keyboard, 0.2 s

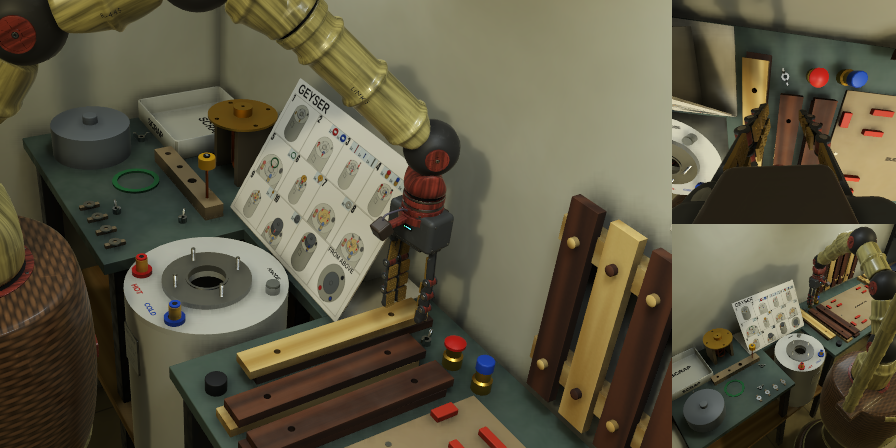R 177 873 1157, -1 100 0, 65 1 -76, 48. Base. Camera 986, 4 54 84, 100 -7 0

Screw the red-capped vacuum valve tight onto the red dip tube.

> d43 f3 s9
